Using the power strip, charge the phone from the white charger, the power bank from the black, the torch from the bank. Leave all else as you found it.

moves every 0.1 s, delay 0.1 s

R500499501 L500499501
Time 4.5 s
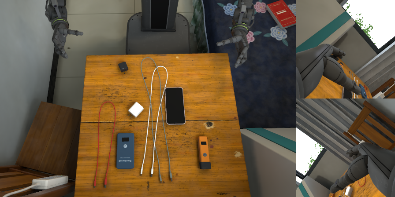C571 R430673360584483449447496415081t513490603i518589604m503590605r489590602l476588586e411646465 L575678352419496442442505581081t513510603i518411604m503411605r489410602l476412586e608658464

L500495500500499497500
L499489500500498493500
L497480499501497486500
L495472498501496481500
L494469497501495476500
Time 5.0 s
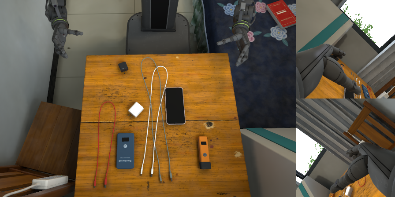C571 R430673360584483449447496415081t513490603i518589604m503590605r489590602l476588586e410646465 L574675351420504440440510580081t513510603i518411604m503411605r489410602l476412586e608658466

L493469496501494472500
L493476496501493470500
L493485496501493469500
L493494496501493471500
L493501496501494474500
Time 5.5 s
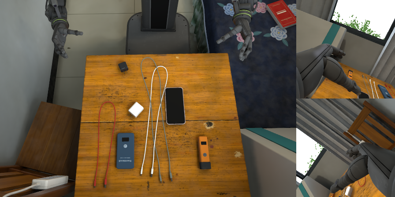C571 R430673360584483449447496415081t513490603i518589604m503590605r489590602l476588586e410646465 L571667349433535434442532575081t513510603i518411604m503411605r489410602l476412586e604660468

L494505496501495478500
L495505497501496482500
L497504499500497488500
L499502500500498493500
hold
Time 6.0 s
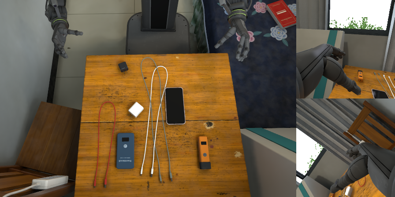C571 R430673360584483449447496415081t513490603i518589604m503590605r489590602l476588586e410646465 L570669348449551431448546572081t513510603i518411604m503411605r489410602l476412586e597663467

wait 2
L500500501
hold
B500500499
B503498492
B508496480
B513493466
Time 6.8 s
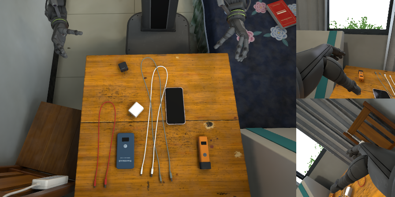C571 R429673361584483448447496416081t513490603i518589604m503590605r489590602l476588586e410646466 L568669347450552431449547572081t513510603i518411604m503411605r489410602l476412586e596664466

B517491454
B521488444
B525486436
R500500500 B527485430
B528484426
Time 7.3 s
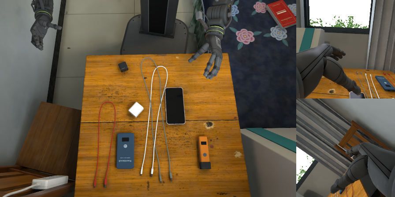C571 R404673369573483434432496427081t513490603i518589604m503590605r489590602l476588586e405646476 L539669330438552441463547580081t513510603i518411604m503411605r489410602l476412586e587664442

B528483425
B527484427
B525485431
B523487437
B521489446
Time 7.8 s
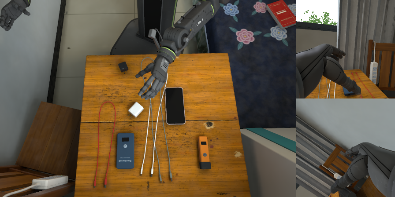C571 R370673390552483416415496448081t513490603i518589604m503590605r489590602l476588586e400646493 L488669316425552460486547587081t513510603i518411604m503411605r489410602l476412586e567664411

B517491457
B512493469
B506496482
hold
hold
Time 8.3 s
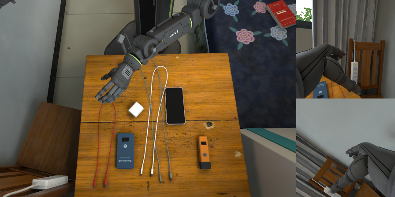C571 R354673405539483409408496461081t513490603i518589604m503590605r489590602l476588586e400646502 L461669314420552472499547588081t513510603i518411604m503411605r489410602l476412586e552664396

hold
hold
hold
hold
hold
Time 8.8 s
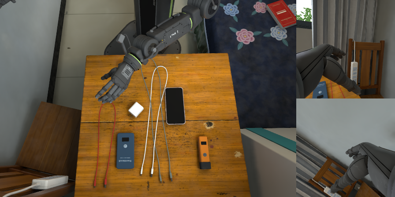C571 R355673405539483409408496461081t513490603i518589604m503590605r489590602l476588586e400646502 L461669314419552472499547588081t513510603i518411604m503411605r489410602l476412586e552664396

hold
hold
Le508496492
Le514493485
Le518489479
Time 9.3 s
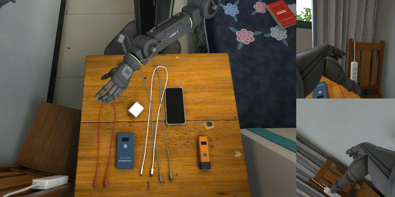C571 R355673405539483409408496461081t513490603i518589604m503590605r489590602l476588586e400646502 L461669314419552472499547588081t513510603i518411604m503411605r489410602l476412586e553663396

Le519488476
Le519487475
hold
hold
hold
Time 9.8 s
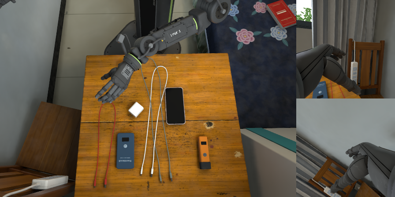C571 R355673405539483409408496461081t513490603i518589604m503590605r489590602l476588586e400646502 L461669314419552472499547588081t513510603i518411604m503411605r489410602l476412586e559659387

hold
hold
hold
R501502500 L501503500e501501498
R501508500e500508500 L501508501e501507498
R501515500e500516500 L501515501e501515499
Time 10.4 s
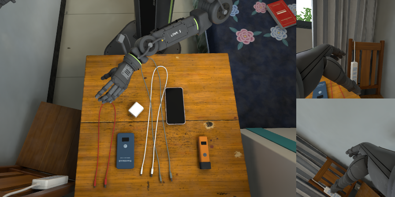C571 R355673405539483409408496461081t513490603i518589604m503590605r489590602l476588586e400647502 L461669314419552472499547588081t513510603i518411604m503411605r489410602l476412586e560659386

R501523501e500523500 L501523500e500523500
R500529501e500528498 L501530500e498528502
R501533501e500530497 L501533500e497530503
R501531500e500530498 L501532501e498530503
R501530500e500530498 L501531501e499530502
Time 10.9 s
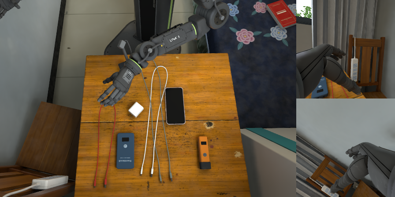C571 R355681405539483409408496461081t513490603i518589604m503590605r489590602l476588586e400655502 L461677314419552472499547588081t513510603i518411604m503411605r489410602l476412586e560667387

R501529500e500529499 L501529501e499529501
R501527500e500528500 L501527500e500528499
R501526500e500528500 L500526500e500527499
R500526501e500527500 L500526500e500527499
R500526501e500527500 L501526501e500527499
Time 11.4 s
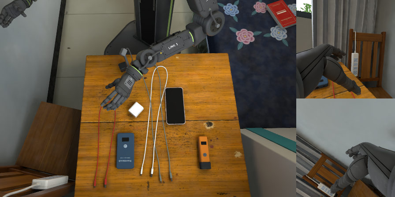C571 R355694405539483409408496461081t513490603i518589604m503590605r489590602l476588586e400667501 L461689314419552472499547588081t513510603i518411604m503411605r489410602l476412586e559679387

R500527501e500527500 L501527501e500527500
R501526500e500527500 L501526501e500527500
R501526500e500527500 L501526500e500527500
R501526500e500527500 L501526500e500527499
R501523500e500526502 L501524500e502526497
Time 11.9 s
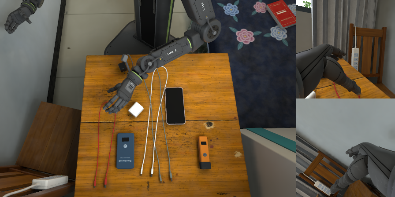C571 R355706405539483409408496461081t513490603i518589604m503590605r489590602l476588586e400678501 L461701314419552472499547588081t513510603i518411604m503411605r489410602l476412586e559690387

R501518500e499523504 L501518500e503523495
L500511501e503515496
Le501508497
R501501501
L501500500
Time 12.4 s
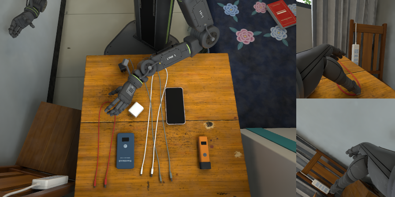C571 R355712405539483409408496461081t513490603i518589604m503590605r489590602l476588586e399686502 L461708314419552472499547588081t513510603i518411604m503411605r489410602l476412586e560698386

hold
hold
hold
hold
Li499500500m500510501r500506501l500501500
Li497500500m500537490r500528499l501515506
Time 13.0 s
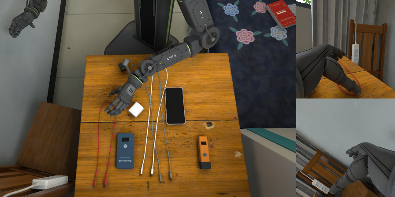C571 R355713405539483409408496461081t513490603i518589604m503590605r489590602l476588586e400686502 L461708314419552472499547588081t513510603i518411604m503411605r489410602l476412586e560698386

Li496500500m501549469r501552479l504541500
Li496500500m502536462r502547457l506552478
Lm501516472r500525460l504536462
Lm501504488r501505475l501513467
Lm500502494l500500485
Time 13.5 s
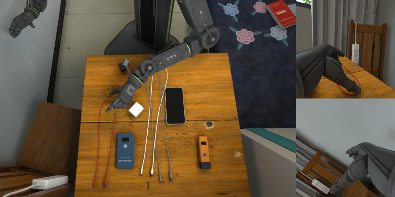C571 R355713405539483409408496461081t513490603i518589604m503590605r489590602l476588586e400686502 L461708314419552472499547588061t513510603i513411604m505463568r491467562l482468561e560698386

Lm500500496r500499497l500500495
L503500496499501498500t500495501i500509501m500500497r500499498l501500497
L506499487497503495500t500490501i500515501
L511498474495506490500t500488501i500515501
L517497461492509485500t500487500i500513500
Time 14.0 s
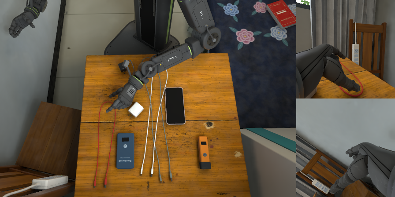C571 R355713405539483409408496461081t513490603i518589604m503590605r489590602l476588586e400686502 L462708312421554472503548588047t513503604i513423605m505463562r491466555l482467550e561697384

L522496450490512480500t500488500i500513500
L525496443488514477500t500488500i500512500
L527495438487514475500t500489500i500507500
L528494436487514475500t500490500i500505500
L529493435487514475500t500495500i500502500
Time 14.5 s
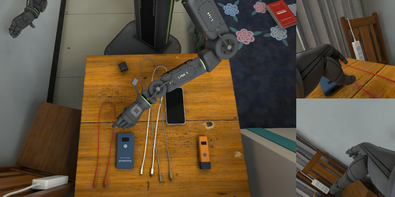C571 R355713405539483409408496461081t513490603i518589604m503590605r489590602l476588586e400686502 L469708294432569476529556578023t513487605i513439605m505464562r492466555l482467550e569679360

L530494435487514474500t500491498i501513497m500500499l500500499
L533495437487514474500t499500500i500501500m500499500l500499500
L536496441486514473500t500496499i500504499m500500501l500499500
L538499447486515473500t502479494i503517494m500500499r500500498l500500499
L539502454486515473500t500498500i500501500m500500501r500501500l500501500e480474479
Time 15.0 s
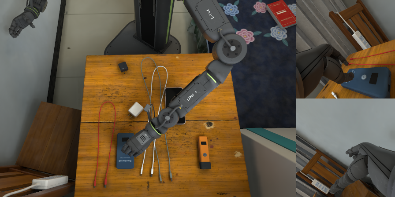C571 R355713405539483409408496461081t513490603i518589604m503590605r489590602l476588586e400686502 L482708266456586473566551556010t513478604i513447604m505463562r492466555l482467550e565655340

L538505460486515472500t500505502i499492502r500500501
L537508465486515472500t499511503m500500501r500500501
L537509466486515472500i499494501
L537510467486515473500
L536510468487515474500
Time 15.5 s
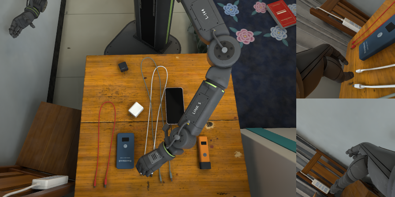C571 R355713405539483409408496461081t513490603i518589604m503590605r489590602l476588586e400686502 L498711250483591462590530530012t513478605i513443605m505463563r492466555l482468550e557648333

L533509471488514476500
L528508475489512479500
L523506480491510483500
L516504486494507487500
L510502493
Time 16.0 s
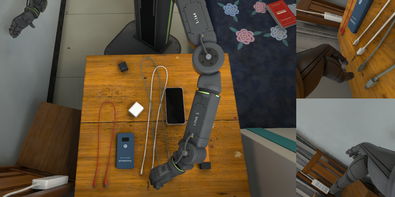C571 R355713405539483409408496461081t513490603i518589604m503590605r489590602l476588586e400686502 L509714239500587450599506511013t513479605i513443605m505463563r492466555l482468550e546651329

L505501497498501496500
L502500500
hold
hold
L498504508497498500500
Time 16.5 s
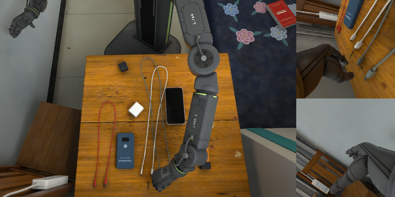C571 R355713405539483409408496461081t513490603i518589604m503590605r489590602l476588586e400686502 L512715237504585447600500508013t513479605i513443605m505463563r492466555l482468550e543651328

L495510516495496500500
L495516519495496500500
L496518516
L498514510
hold
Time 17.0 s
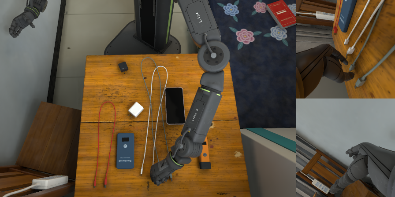C571 R355713405539483409408496461081t513490603i518589604m503590605r489590602l476588586e400686502 L511720241507582443599500512013t513479605i513443605m505463563r492466555l482468550e551651331

hold
hold
hold
Lt501496500i500502500
Lt501494500i500504500
hold
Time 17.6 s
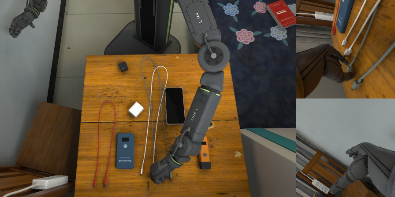C571 R355713405539483409408496461081t513490603i518589604m503590605r489590602l476588586e400686502 L511721242507582443599500512013t512478605i513443605m505463563r492466555l482468550e551652331

Lt501494500i500505500
Lt501495500i501505500
Lt501495500i501505500
Lt501495500i501506500
Lt501495500i501507500
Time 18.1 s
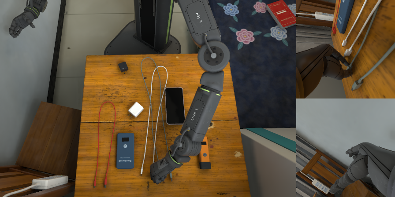C571 R355713405539483409408496461081t513490603i518589604m503590605r489590602l476588586e400686502 L510721242507582443599500512004t512471605i513447606m505463563r492466555l482468550e551652331

Lt500494500i501508500
L501501500i501509499
Lt500496498i501509497m500500499
Lt501491496i502513495m500500498r500500498l501499498
Lt502486494i502514494m500500497
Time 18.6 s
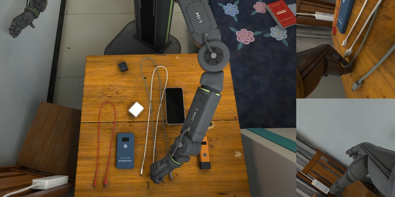C571 R355713405539483409408496461081t513490603i518589604m503590605r489590602l476588586e400686502 L510721242507582443599500512000t512467605i513452607m505463563r492466555l482468550e551652331

Li502512495m500500497r500500497
Lt503486495i502510496m500500497l500500498
Li502510496m500500497r500500498
hold
Li502510496m500500497r500500498l500500498
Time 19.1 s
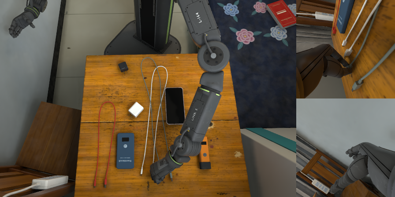C571 R355713405539483409408496461081t513490603i518589604m503590605r489590602l476588586e400686502 L510721242507582443599500512000t512468605i514454606m505463557r492466552l482467547e551652331

hold
hold
Li501510496m500500498r500499498l501499498e497494497
Le495490495
Le493486494
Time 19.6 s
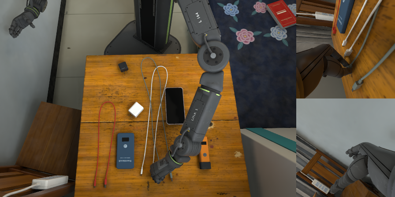C571 R355713405539483409408496461081t513490603i518589604m503590605r489590602l476588586e400686502 L510721242507582443599500512000t512468605i514454606m505463555r492466550l482467545e551651331

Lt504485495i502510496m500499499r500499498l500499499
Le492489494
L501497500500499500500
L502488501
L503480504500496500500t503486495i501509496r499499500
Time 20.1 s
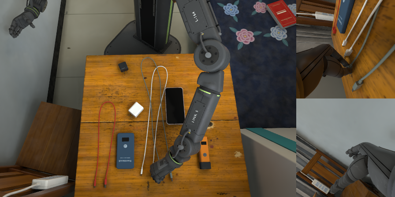C571 R355713405539483409408496461081t513490603i518589604m503590605r489590602l476588586e400686502 L510720242507582443599500512000t513468605i514455606m505462553r492465547l482465543e549646329

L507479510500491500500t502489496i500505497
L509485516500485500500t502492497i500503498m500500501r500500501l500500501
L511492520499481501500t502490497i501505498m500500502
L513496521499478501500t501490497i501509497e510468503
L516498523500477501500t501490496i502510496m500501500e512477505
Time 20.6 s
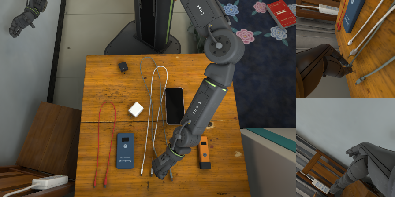C571 R355713405539483409408496461081t513490603i518589604m503590605r489590602l476588586e400686502 L513714247516582444596501528000t515466604i513451606m505462554r492465548l482465544e555636330

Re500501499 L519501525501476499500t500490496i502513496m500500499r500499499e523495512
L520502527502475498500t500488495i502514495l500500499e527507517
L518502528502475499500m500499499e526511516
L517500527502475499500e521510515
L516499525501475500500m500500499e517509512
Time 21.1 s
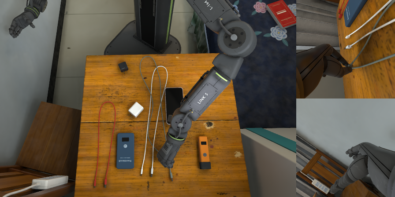C571 R355713405539483409408496461081t513490603i518589604m503590605r489590602l476588586e400686502 L520715255531582452583501556000t514465604i513452606m505462554r492464547l482465543e563633335

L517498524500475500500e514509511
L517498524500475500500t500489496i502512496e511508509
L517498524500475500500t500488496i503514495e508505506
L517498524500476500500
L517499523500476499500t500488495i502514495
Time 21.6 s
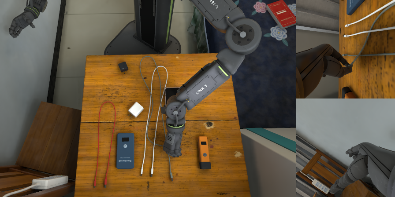C571 R355713405539483409408496461081t513490603i518589604m503590605r489590602l476588586e400686502 L528714266547582468556501583000t514466604i514452606m505462553r492464547l482465543e569636339

L516500523500477499500
L514503520500479499500
L512507517500482500500
L508514511500488500500
L504519506t499492497i502510496
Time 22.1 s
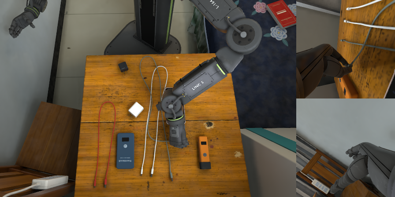C571 R355713405539483409408496461081t513490603i518589604m503590605r489590602l476588586e400686502 L534716275554582482530501595000t514465604i513452606m505462553r492464547l482465543e570637340

L502516503t499495499i501507498m500500501l500500501
Lt499494498m500500502r500501501
Lm500501502r500501502l501501502
Li501508497m500501502
Lt501493498i502510497
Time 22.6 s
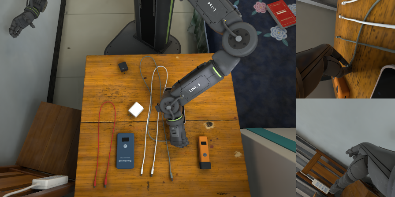C571 R355713405539483409408496461081t513490603i518589604m503590605r489590602l476588586e400686502 L534720276555582484526501596000t513466604i513451606m505463555r492465549l482466544e568638338

Lt501491497i502511496m500499500r500500499
Lt500496499i501506499m500500499
Lt500501500i499500500r500500499
Li500499500r500500501
Lt500502500i500498500r500500501
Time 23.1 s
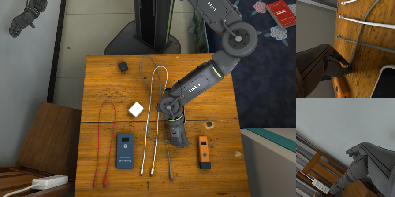C571 R355713405539483409408496461081t513490603i518589604m503590605r489590602l476588586e400686502 L534720276555582484526501596000t513466605i513451607m505463554r492465548l482466545e568638338

Lt500502500i500498500
Lt500503500i500497500
Lt500508500i499492499m500501502r500500502l500500501
Lt500508500i499491499m500502503l500501502
Li500493499m500500506l500502503
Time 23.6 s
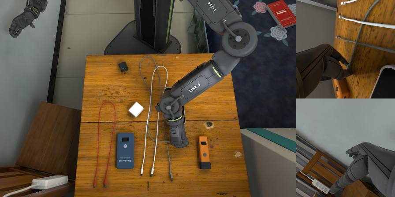C571 R355713405539483409408496461081t513490603i518589604m503590605r489590602l476588586e400686502 L534720276555582484526501596003t513471605i513448606m505463555r492465550l482466545e568638338

Lt500504500i500499500r500500502
Li500502500l500500501
Lt500501500i500503500m500500502l500500501
Lm500500502r499500502l500500501
hold
Ll500500501
Lr500501501
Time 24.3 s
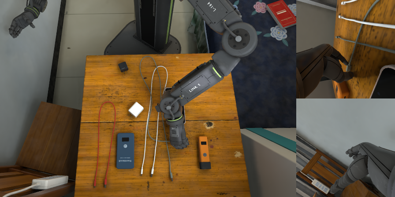C571 R355713405539483409408496461081t513490603i518589604m503590605r489590602l476588586e400686502 L534720276555582484526501596011t512477604i513444605m506464562r491466555l482468550e568638338

hold
hold
Lr500501501
L501498501
hold
hold
L500499501
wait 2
L500490501
L499479502
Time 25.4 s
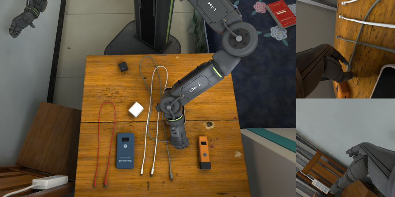C571 R355713405539483409408496461081t513490603i518589604m503590605r489590602l476588586e400686502 L534720276555582484526501596011t512477604i513444605m506464562r491467556l482468550e568638338

L493469506497504500500
L486465512494508501500
L474471520490514501500
L465480528486519501500
L462488531485521501500
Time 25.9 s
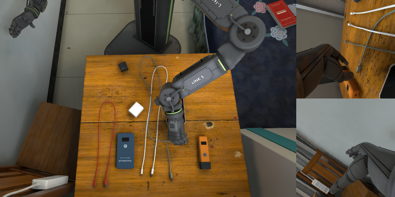C571 R355713405539483409408496461081t513490603i518589604m503590605r489590602l476588586e400686502 L530710279553581476533506594011t512477604i513444605m506464562r491467556l482468550e573637342

L463492530486521502500
L469495525488517502500
L476497519491514502500
L485498512
hold
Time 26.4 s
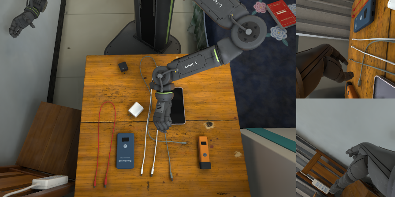C571 R355713405539483409408496461081t513490603i518589604m503590605r489590602l476588586e400686502 L517706288543576451554522581011t512477604i513444605m506464562r491467556l482468550e574638343

L498499503499502500500
hold
hold
hold
R500497501 L500497501e498496498
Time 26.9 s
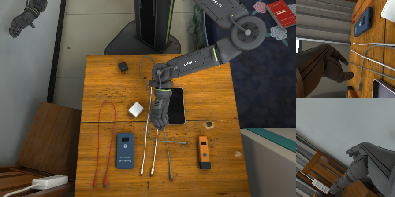C571 R355713405539483409408496461081t513490603i518589604m503590605r489590602l476588586e400686502 L515706290540574446559525577011t512477604i513444605m506464562r491467556l482468550e574638343

R500490501e500491499 L500491501e498490498
R500481501e500482500 L500481501e498481499
R500474500e499475501 L500473500e500475500
R501470500e499472501 L501469500e501473501
R501471500e500472500 L501471500e500473500
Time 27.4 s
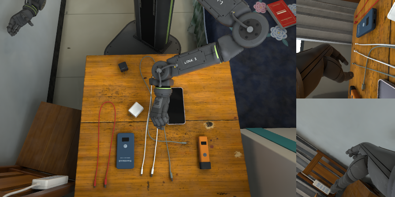C571 R355708405539483409408496461081t513490603i518589604m503590605r489590602l476588586e400681502 L515701290540574446559525577011t512477604i513444605m506464562r491467556l482468550e574633343

R501478501e500477498 L501479501e498476498
L500488501e498485498
hold
hold
hold
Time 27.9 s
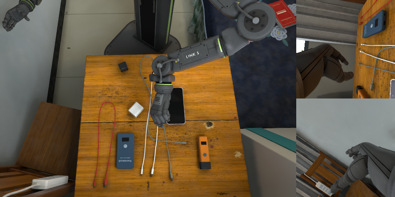C571 R355700405539483409408496461081t513490603i518589604m503590605r489590602l476588586e400673502 L515694290540574446559524577011t512477604i513444605m506464562r491467556l482468550e574625343

hold
B500500502
R500499500 B500501508
B500502518
B500503529
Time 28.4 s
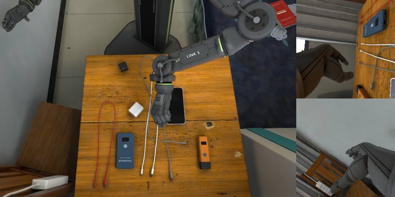C571 R355700404540483410408496460081t513490603i518589604m503590605r489590602l476588586e399673501 L516693290540574446558524578011t512477604i513444605m506464562r491467556l482468550e575625344

B500504539
B501505548
B501506557
B500507564
B500507569
